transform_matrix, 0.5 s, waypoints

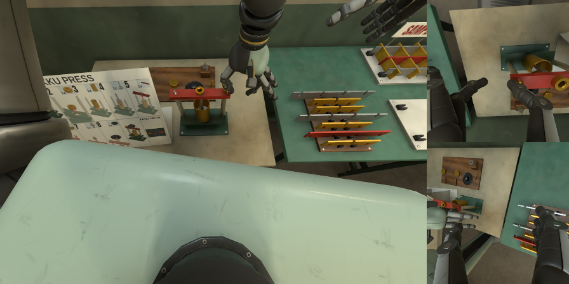R 515 -255 1145, 15 38 -91, 42 -86 -29, 126, tips 0 -75 145, 23 74 147, 0 74 147, -23 74 147. L 422 -29 998, 0 1 -100, -4 100 1, 35, tips 0 26 145, 23 -100 131, 0 -26 147, -23 -103 129. Base. Head 9 69. Camera 110 6 1347, 35 6 -93, 15 -99 0
right matrix: 0.893 0.424 0.152 0.515 0.342 -0.857 0.385 -0.255 0.294 -0.292 -0.910 1.145; gripper: 0.126; thumb: 0.000 -0.075 0.145; index: 0.023 0.074 0.147; middle: 0.000 0.074 0.147; ring: -0.023 0.074 0.147
left matrix: -0.999 -0.036 -0.004 0.422 -0.036 0.999 0.007 -0.029 0.004 0.007 -1.000 0.998; gripper: 0.035; thumb: 0.000 0.026 0.145; index: 0.023 -0.100 0.131; middle: 0.000 -0.026 0.147; ring: -0.023 -0.103 0.129
base: 0.000 0.000 0.000
head: 0.149 1.202

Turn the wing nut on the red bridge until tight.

right matrix: 0.893 0.424 0.152 0.515 0.342 -0.858 0.384 -0.254 0.293 -0.291 -0.911 1.145
left matrix: -0.999 -0.039 -0.006 0.420 -0.039 0.999 0.007 0.004 0.006 0.007 -1.000 0.997; gripper: 0.036; thumb: 0.000 0.027 0.145; index: 0.023 -0.103 0.129
